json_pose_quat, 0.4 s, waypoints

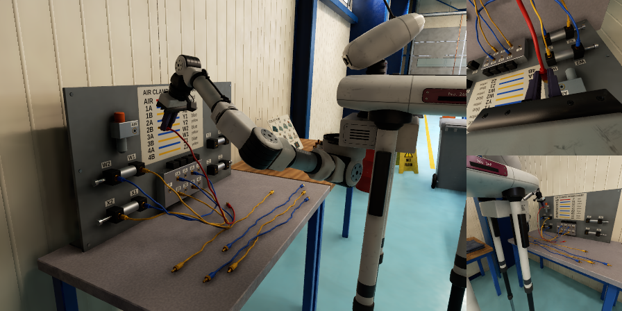R 790 211 1267, 48 -6 -88, 11 99 -1, 14. Base. Camera 63 1070 1443, 46 -85 -24, -88 -48 1
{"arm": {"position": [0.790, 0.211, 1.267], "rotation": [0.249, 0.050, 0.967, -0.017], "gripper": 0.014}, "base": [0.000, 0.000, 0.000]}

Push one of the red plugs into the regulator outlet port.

{"arm": {"position": [0.853, 0.233, 1.254], "rotation": [0.255, 0.004, 0.967, 0.000], "gripper": 0.000}}
